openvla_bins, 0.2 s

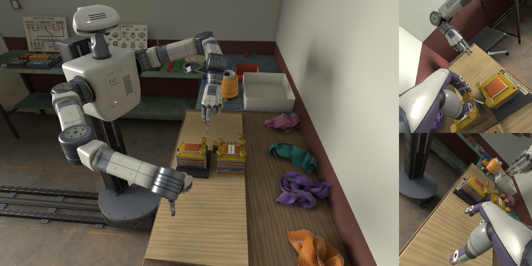R -78 215 814, 2 79 61, 11 -61 78, 96, tips 15 -10 123, 24 103 125, 6 105 125, -10 40 66, -21 39 60. L 34 -60 997, 1 79 61, 19 -60 78, 18, tips 15 -29 124, 23 -62 126, 6 -62 125, -10 -43 56, -22 -42 51. Base. Camera 807, -2 -79 -61

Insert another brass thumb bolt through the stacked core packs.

128 128 128 128 128 128 255 128 128 128 128 128 128 128 128 128 128 128 128 128 128 128 92 143 117 128 128 128 9 128 128 128 128 128 128 128 128 128 128 128 128 128 128 128 128 128 128
